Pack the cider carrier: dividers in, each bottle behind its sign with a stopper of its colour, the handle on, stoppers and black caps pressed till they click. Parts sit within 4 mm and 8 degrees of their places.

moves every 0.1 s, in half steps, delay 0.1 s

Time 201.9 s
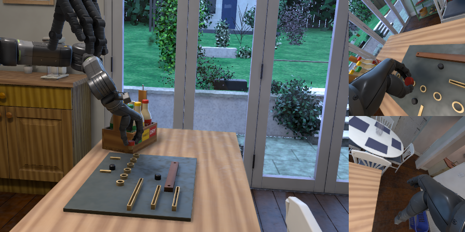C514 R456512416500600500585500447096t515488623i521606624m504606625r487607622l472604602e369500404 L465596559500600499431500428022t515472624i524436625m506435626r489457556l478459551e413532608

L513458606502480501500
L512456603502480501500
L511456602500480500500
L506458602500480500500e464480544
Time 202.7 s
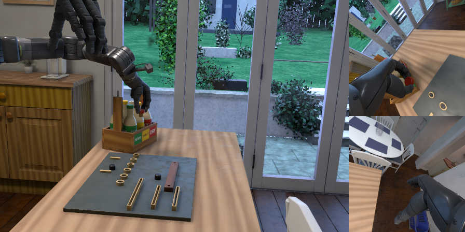C514 R456512417500600500585500447096t515488623i521606624m504606625r487607622l472604602e369500404 L469578604500600500455500411022t515472624i524436625m507436626r489457556l478459551e397525630

L488456600501480498500e462490531
L483456602503480499500
L477454600502480501500
L469456598500480500500
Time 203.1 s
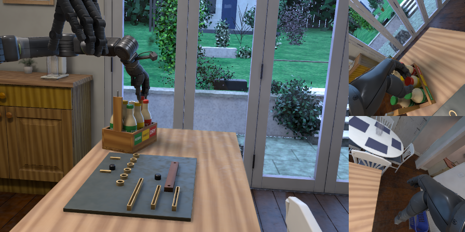C514 R456512417500600500585500447096t515488623i521606624m504606625r487607622l472604602e369500404 L466569626500600500468500405022t515472624i524436625m507436625r489457556l478459551e388523637

L463462597500480500500
L457468598501480498500
L457490593501482498500t501485496
L464524583502488501500
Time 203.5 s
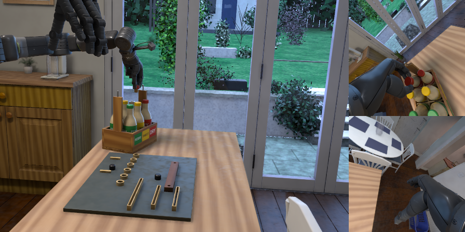C514 R456512417500600500585500447096t515488623i521606624m504606625r487607622l472604602e369500404 L458562648501600499483500401022t515472624i524436625m507436625r489457556l478459551e379523643

L473546561502492501500
L484550530
L493536508
L498516499
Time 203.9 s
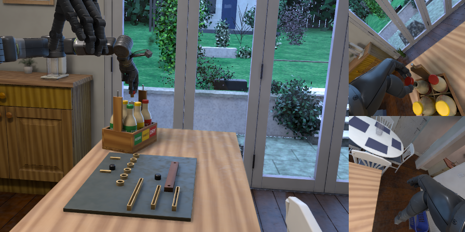C514 R456512417500600500585500447096t515488623i521606624m504606625r487607622l472604602e369500404 L454572659500600500488500401022t515472624i524436625m507436625r489457556l478459551e372525647

hold
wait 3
L497496498
L496496495
hold
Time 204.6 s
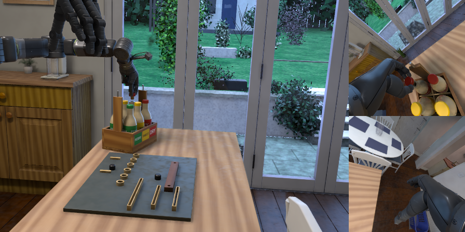C514 R456512417500600500585500447096t515488623i521606624m504606625r487607622l472604602e369500404 L454573659500600500488500401022t515472624i524436625m507436625r489457556l478459551e372526647

hold
hold
L499502497501500505500t503475491i498510497m499514494r500500501l500500501
L500508496502500508500t505463483i497517494m498520490
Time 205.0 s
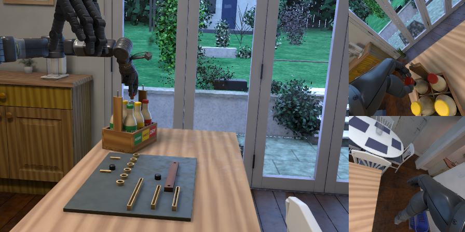C514 R456512417500600500585500447096t515488623i521606624m504606625r487607622l472604602e369500404 L454573658500600500488500401022t515472624i524436625m507436625r489457556l478459551e372526647

L500512493t505462483
L498514496t504462482i497519493m499521489r500500499l501500500
L498516499t502466485i498518493m501519491l501500499
L498520499t500471489i498516495m502517493
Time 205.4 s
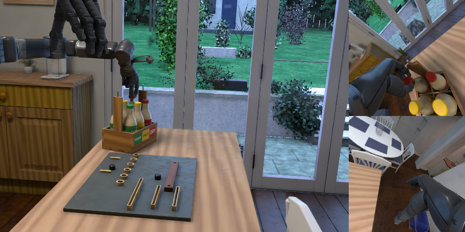C514 R456512417500600500585500447096t515488623i521606624m504606625r487607622l472604602e369500404 L454576658496600501488500401019t518470624i523436625m503437625r490457557l478458552e374526646

L497520498t499471489
L497520498m501517492
L497526498t500466485i497517494m500519491
L497532501t501462482i497519493m500521490
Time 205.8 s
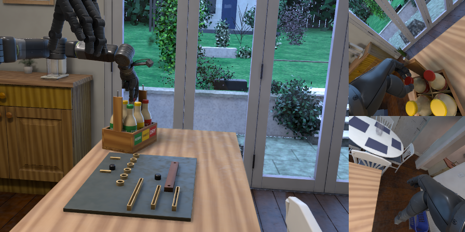C514 R455512416500600500585500447096t515488623i521606624m504606625r487607622l472604602e369500404 L454579657497600501488501401020t518471624i524437625m506437625r490457556l478459551e374526646

L499532502t503458478i496521491m499522489
hold
Lm497521490
Lt503458479
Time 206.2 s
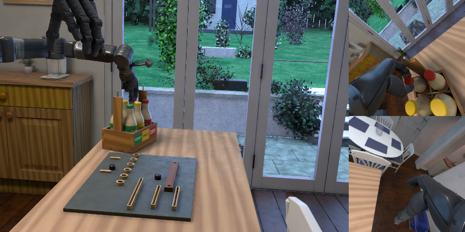C514 R455512416500600500585500447096t515488623i521606624m504606625r487607622l472604602e369500404 L454580657498600502488501401019t518471624i524437625m507437625r490457556l478459551e374527646

Lt502467486i498516494m498517493
L500524500t499488497i499506499m497506498
L500516500t499500500i500499500m499500500
L499506502t500501500m500499500
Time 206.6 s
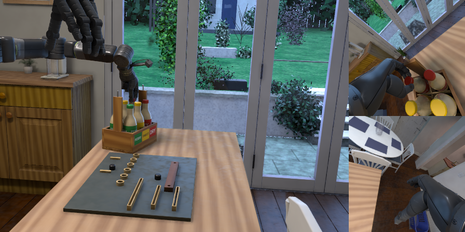C514 R455512416500600500585500447096t515488623i521606624m504606625r487607622l472604602e369500404 L454580657498600501488501401020t518471624i525437625m507436625r490457556l478459551e374527646

L499496502t500502500i499498500m501499500
L498490499t500501500i500498500m500498500
Lt500503500i500495500m500495500r500501501l500501501
Lt498503500m499495500r500503503l501503503
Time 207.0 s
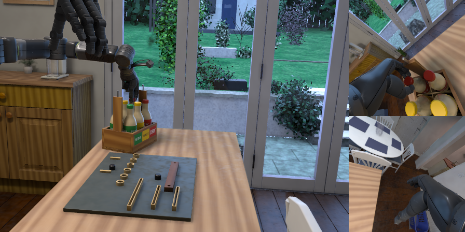C514 R456512417500600500585500447096t515488623i521606624m504606625r487607622l472604602e369500404 L454580658496600501488500401026t518475624i524434625m507434625r490457556l478459551e374527646

Lt497503500r500502506l500501504
L498490499t498503500i500497500m499497500r500501504l500501503
L498468499500504500500t499503500i500496500m500497500r500500503l500499504
L499440495500510500500r500500502l501501504
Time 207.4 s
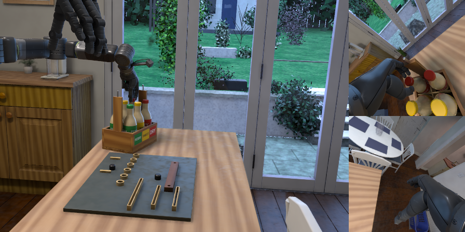C514 R456512417500600500585500447096t515488623i521606624m504606625r487607622l472604602e369500404 L454579658496600501488500401034t516478624i524429625m506429625r490460561l478460554e374526646

L498414485500520500500r500500502l501500504
L499408467500528500500r500500502l501501502
Re500502500 L503444437500532500500r500500502l500500502e495486501
L509490412500534500500r500500502
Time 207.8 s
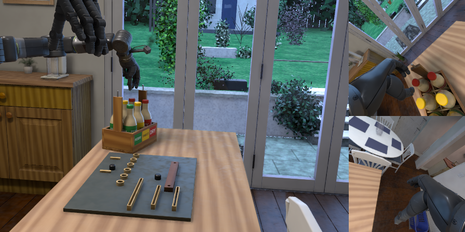C514 R456512417500600500585500447096t515488623i521606624m504606625r487607622l472604602e369500404 L454563654497600501475500403039t515480624i524426625m506427625r490460563l479461559e372525647

L520520402498534499500r500500502
L528536400498534499500
L534538401498532499500l501500500
L536538402498532499500
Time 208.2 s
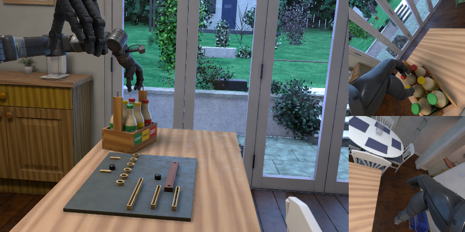C514 R456512417500600500585500447096t515488623i521606624m504606625r487607622l472604602e369500404 L458566635497600502451500413039t515480624i524426625m506427625r490460565l478461560e375524645

L537536403498534499500
L538536406500534500500e547498472
L540536407498534499500e546498470
L541536406498534499500e550502465
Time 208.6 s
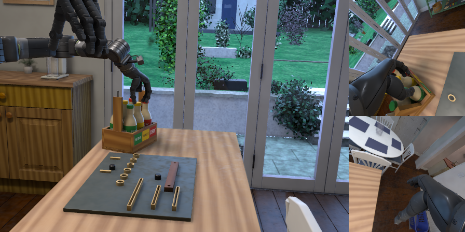C514 R456512417500600500585500447096t515488623i521606624m504606625r487607622l472604602e369500404 L467575615498600502431500427039t515480624i524426625m506427625r490460566l479461560e385524640

L540536407498532499500
L542534408499532497500
L542536408499532497500
L542536408498534499500
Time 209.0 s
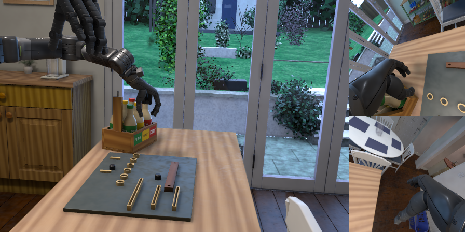C514 R456512417500600500585500447096t515488623i521606624m504606625r487607622l472604602e369500404 L476583595498600502416499446039t515480624i524426625m506427625r490460566l479461560e395525632

L542536408498534499500
L542538408498534499500e545512445
L540540407498532499500
L542540408499532497500
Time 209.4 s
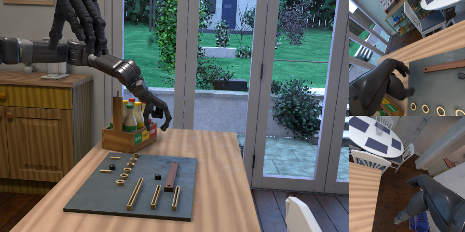C514 R456512417500600500585500447096t515488623i521606624m504606625r487607622l472604602e369500404 L486592575498600501405499469039t515480624i524426625m506427625r490460566l479461560e405529621

L540544412499534497500
L540548414498534499500
L537554420498532499500
L532558428499530497500e524532430
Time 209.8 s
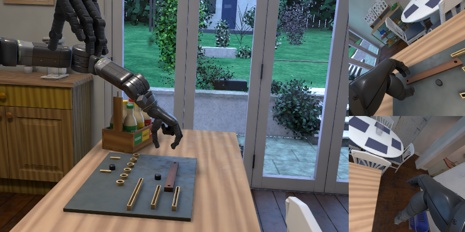C514 R456512416500600500585500447096t515488623i521606624m504606625r487607622l472604602e369500404 L495602556499600501400499494039t515480624i524426625m506427625r490460566l479461560e414534607

L521552454499518497500
L510542476498508499500
L503524495
L500506500
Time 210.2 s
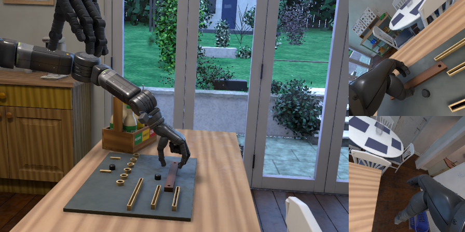C514 R456512416500600500585500447096t515488623i521606624m504606625r487607622l472604602e369500404 L500613544499600500400499508039t515480624i524426625m506427625r490460566l479461560e417541595

hold
hold
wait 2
L498498503
hold
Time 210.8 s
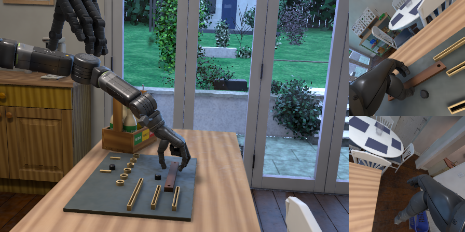C514 R456512416500600500585500447096t515488623i521606624m504606625r487607622l472604602e369500404 L500614544500600500400500509039t515480624i524426625m506427625r490460566l479461560e417542594

hold
hold
L497510501
L497522501501500498500t500498500i500502500m500502500
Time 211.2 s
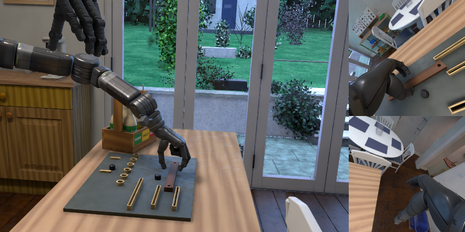C514 R456512416500600500585500447096t515488623i521606624m504606625r487607622l472604602e369500404 L500615544500600500400500508039t515480624i524426625m506427625r490460566l479461560e417542594

L497526501t500496500i500504500m500504500
L497520501
L497512501t499496500i500504500m500504500
Lt499497500i500503500m500504500
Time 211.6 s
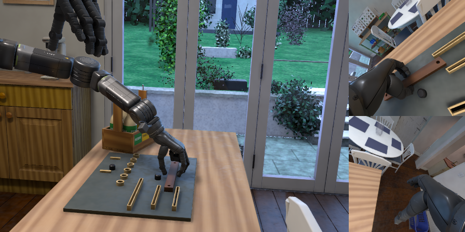C514 R456512416500600500585500447096t515488623i521606624m504606625r487607622l472604602e369500404 L500620545500600501400500508032t516476624i524430625m506430625r490460566l479461560e417544593

Lt500497500i500503500m500504500
Lt500497500i500504500m500504500
Lt500496500m500499500
Lt500501500i500504500
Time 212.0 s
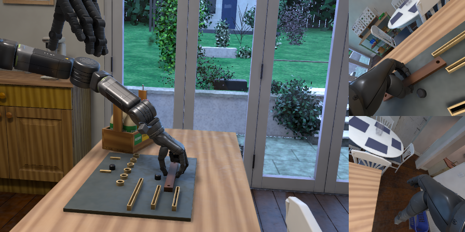C514 R456512416500600500585500447096t515488623i521606624m504606625r487607622l472604602e369500404 L500620545500600501400500508025t515474624i524433625m506434625r490460566l479461560e417545593

Lt500498499i499500500m500502499
Lt501492498i499502499m500505499r500500499l500500498
Lt501486496i499504498m500507498r500500497
Lt501486496i499506498m500506498l501500497
L499492502t501487497m499506498r500500497
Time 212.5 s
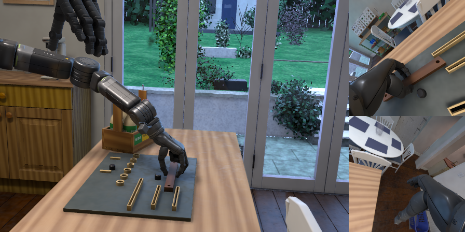C514 R456512416500600500585500447096t515488623i521606624m504606625r487607622l472604602e369500404 L500620545500600501400500508023t515472624i524434625m507434625r490460565l479461559e417545593

L496470507t501488497m499507498r500500497l501499497
L492446516498502499500
L481434542498506499500r500500497l500500498e487460560
L469434570500508500500r500499497l500500498e474456582
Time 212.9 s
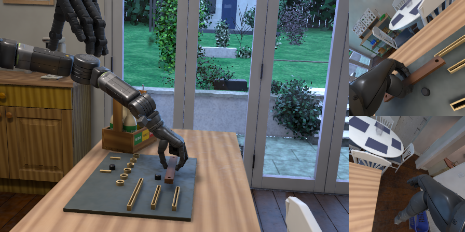C514 R456512416500600500585500447096t515488623i521606624m504606625r487607622l472604602e369500404 L499613547501600500400501510023t515472624i523434625m506435625r490460561l479460555e417542597

L464438586500508500500e466462587
L463442588499508502500t500488497r500499498l500499498
L462444589499510502500
L463444588500510500500r500499498l500499498
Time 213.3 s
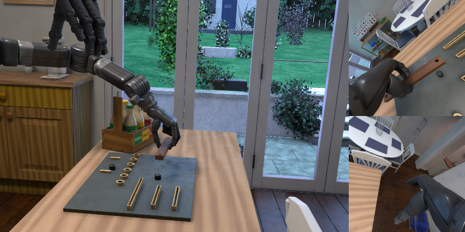C514 R456512417500600500585500447096t515488623i521606624m504606625r487607622l472604602e369500404 L493602562501600500401501515023t515472624i523434625m506435625r490459558l479460553e409534615

L462446589502508501500
L462448589501508503500
L463446588499510502500r499499499l500499499
L462448587500510500500
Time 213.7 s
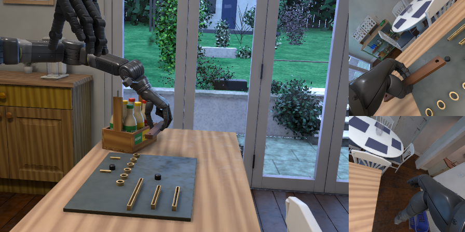C514 R456512417500600500585500447096t515488623i521606624m504606625r487607622l472604602e369500404 L486591582500600500402500521023t515472624i523434625m506435625r490458556l478459551e397529631

L463446588500508500500
L463448588500508500500
L462446587500508500500
L461446588500510500500
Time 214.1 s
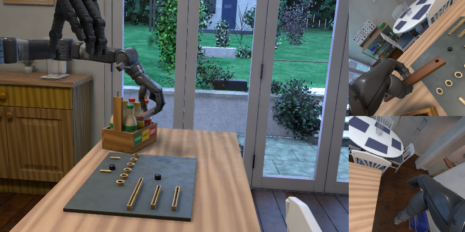C514 R456512417500600500585500447096t515488623i521606624m504606625r487607622l472604602e369500404 L477579603501600500404501529023t515472624i523434625m506435625r490458556l478458551e383527641

L460446586500510500500
L460446586502508501500
L458446585501508503500
L456446583499510502500
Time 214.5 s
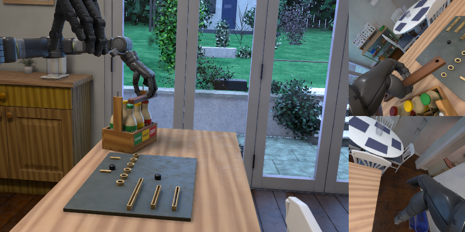C514 R456512417500600500585500447096t515488623i521606624m504606625r487607622l472604602e369500404 L469568622501600500406501535023t515472624i523434625m506435625r490458556l478458551e372526647

L451446578500508500500
L446450566500506500500
L450470544502504501500
L463492522
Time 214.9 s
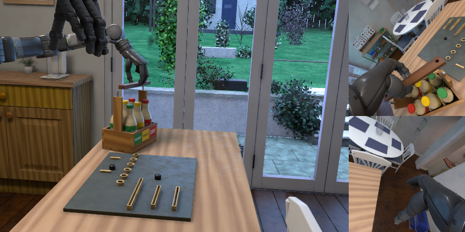C514 R456512417500600500585500447096t515488623i521606624m504606625r487607622l472604602e369500404 L458558638500600499408501540023t515472624i523434625m506435625r490458556l478458551e363525650

L480502506
L493500500
hold
hold
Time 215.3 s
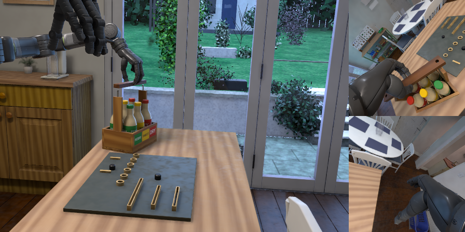C514 R456512417500600500585500447096t515488623i521606624m504606625r487607622l472604602e369500404 L455558640500600500408500540023t515472624i523434625m506435625r490458556l478458551e358526651

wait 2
L498496496
hold
Lt499488497i500505499m500507497r500499500
hold
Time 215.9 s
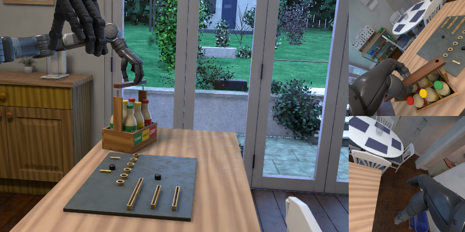C514 R456512417500600500585500447096t515488623i521606624m504606625r487607622l472604602e369500404 L455558640500600500408500540023t515472624i523434625m506435625r490458556l478458551e358526651

hold
L498502499499502497500
L497506501499506497500
L496510500
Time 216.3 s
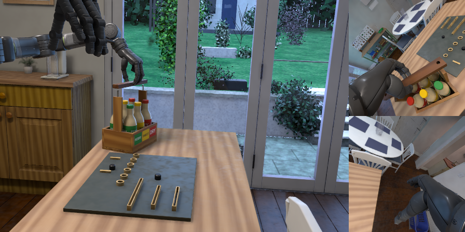C514 R456512417500600500585500447096t515488623i521606624m504606625r487607622l472604602e369500404 L455558639501600500409501541023t514472624i524435625m506435625r490457556l478458551e358526651

L497510498
L498510499
L498510499
hold
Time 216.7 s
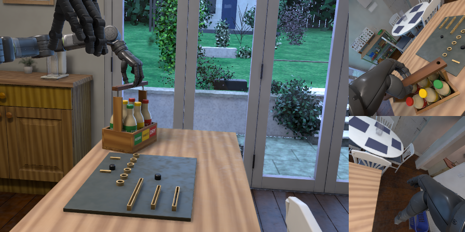C514 R456512417500600500585500447096t515488623i521606624m504606625r487607622l472604602e369500404 L455560640501600500410501543022t514472624i524435625m506435624r490457556l478458551e357526651

Lt502488497
hold
L498508499
L498506499
L498498499
L498488499
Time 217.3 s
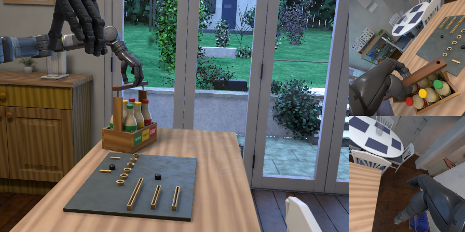C514 R455512417500600500585500447096t515488623i521606624m504606625r487607622l472604602e369500404 L455561640502600500410502543022t514472624i524435625m506435624r490457556l478458551e357526651

L498482499500500500500
L498478499
L498484496
hold
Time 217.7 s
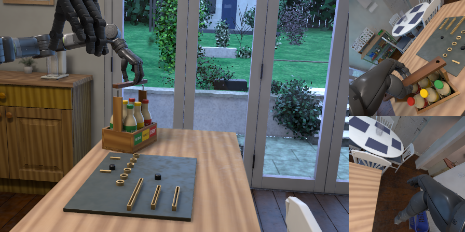C514 R456512417500600500585500447096t515488623i521606624m504606625r487607622l472604602e369500404 L455558640501600500410501543023t514472624i524435625m506435624r490457556l478458551e358526651

hold
hold
L498502499500498500500
L498506499500496500500
L498508499
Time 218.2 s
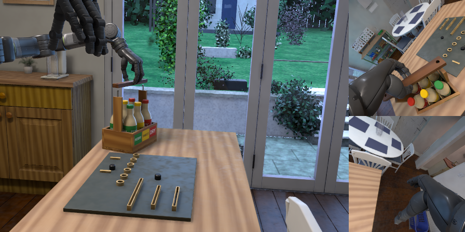C514 R456512417500600500585500447096t515488623i521606624m504606625r487607622l472604602e369500404 L455558640501600499409501542023t514472624i524435625m506435624r490457556l478458551e358526651

L498508499500498500500
L498508499
L498506499
L497506498
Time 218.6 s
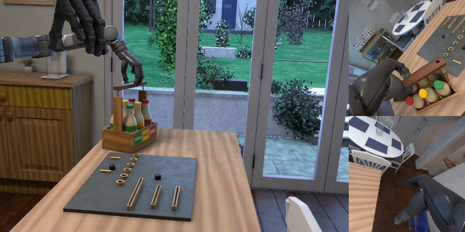C514 R456512417500600500585500447096t515488623i521606624m504606625r487607622l472604602e369500404 L455561640501600499409501541023t514472624i524435625m506435624r490457556l478458551e357526651

L497506498
hold
hold
hold
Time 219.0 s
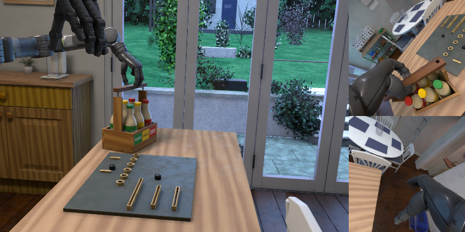C514 R456512417500600500585500447096t515488623i521606624m504606625r487607622l472604602e369500404 L455562640501600499409501541023t514472624i524435625m506435624r490457556l478458551e357526651

L499506497
L498516499
L498520499
L498516499t501491498i499503499m500505498
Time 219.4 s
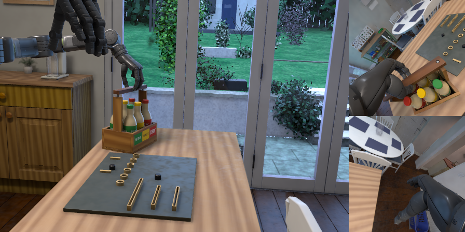C514 R456512417500600500585500447096t515488623i521606624m504606625r487607622l472604602e369500404 L455565640501600499409501541023t514472624i524435625m506435624r490457556l478458551e357526651

L498508499t500497500i500501500m500502500
Lt500501500i500499500m500499500
Lt500501500i500499500
Lt500502500i500498500m500498500
Lt500502500i500497500m500497500
Lt500503500i500497500m500497500
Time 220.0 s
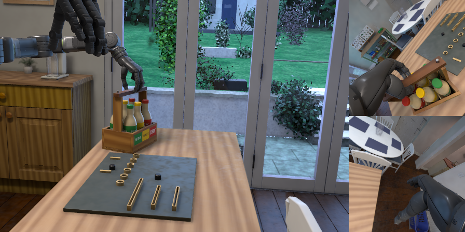C514 R456512417500600500585500447096t515488623i521606624m504606625r487607622l472604602e369500404 L455567640501600499409501541026t515474624i524433625m506433625r490457556l478458551e356526651

Lm500497500r500501502l500501501
Li500498500m500498500r500503503l501503503
Lm500498500r500502506l500501504
Lt501501500r500501504l501501503
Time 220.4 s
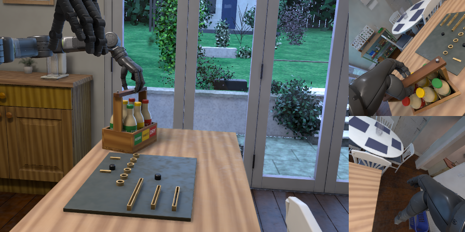C514 R456512417500600500585500447096t515488623i521606624m504606625r487607622l472604602e369500404 L455567640501600499409501541033t514477624i524430625m506430625r490459558l478460553e356526651

Li500499500r500500503l501500506
Lr500500502
Lr500500502
Lr500500502
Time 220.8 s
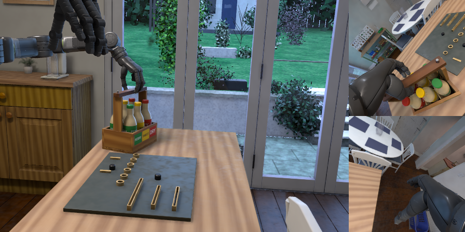C514 R456512417500600500585500447096t515488623i521606624m504606625r487607622l472604602e369500404 L455567640501600499409501541034t515478624i524428625m506429625r490460563l479461559e356526651

L498492496t500498500i500502500m500502500r500500503
L499470495t500497500i500501500m500501500
L505448489t500492499i499503500m500503500r500500499l500500499
L523454462t499500500i500499500m500499500r500500501l500501500
L540478433500502500500t500496499i500502500m500502500r500500499
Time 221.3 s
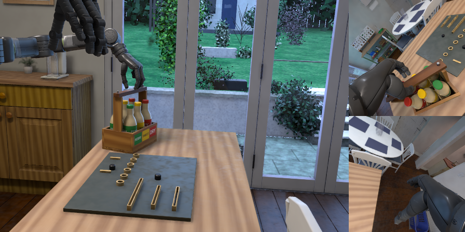C514 R456512417500600500585500447096t515488623i521606624m504606625r487607622l472604602e369500404 L455561639501600499409501541030t515475624i524430625m506430625r490460565l479460559e358526651

L548512417t500503501i500500501m500500501r500500502
L546538416r500500501
L532552412500502500500
L515554409t500501500
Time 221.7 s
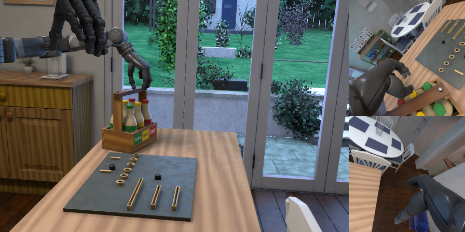C514 R456512417500600500585500447096t515488623i521606624m504606625r487607622l472604602e369500404 L465563624501600499409501542029t515475624i523430626m506431625r490460566l479461559e368526648

L499554408
L488552408
L478552409500502500500
L474552412
